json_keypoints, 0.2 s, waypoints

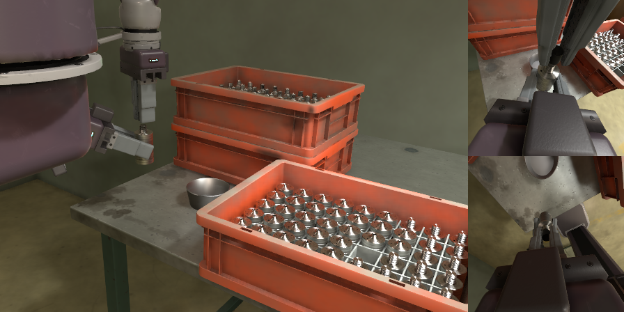R 471 99 220, 0 0 -100, -35 -94 0, 17. L 467 103 154, 76 -49 -44, -54 -84 -1, 35. Camera -93 -479 446, 78 51 -36, 56 -83 3
{"right": {"points": [470.9, 99.0, 339.6, 477.3, 116.8, 219.7, 464.3, 82.1, 219.6]}, "left": {"points": [376.2, 161.7, 206.8, 452.2, 80.4, 154.1, 481.9, 126.5, 154.4]}}

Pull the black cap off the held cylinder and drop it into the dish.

{"right": {"points": [469.3, 99.7, 348.6, 473.9, 109.3, 228.7, 466.8, 90.2, 228.6]}, "left": {"points": [375.9, 161.7, 206.5, 454.7, 84.8, 153.8, 478.9, 122.6, 154.0]}}
